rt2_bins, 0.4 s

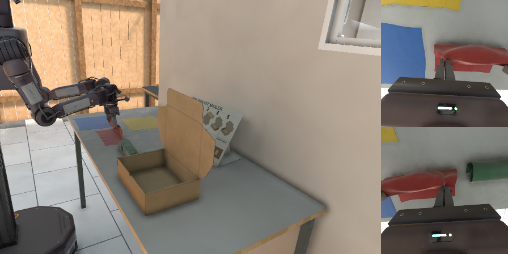R 520 -84 905, 10 0 -100, 0 -100 0, 2. L 520 86 906, 9 0 -100, 0 -100 0, 3. Base. Camera 176 -1575 1461, 46 82 -34, 88 -47 6

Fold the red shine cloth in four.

0 105 128 109 128 133 128 253 105 129 110 128 133 128 243 128 128 128
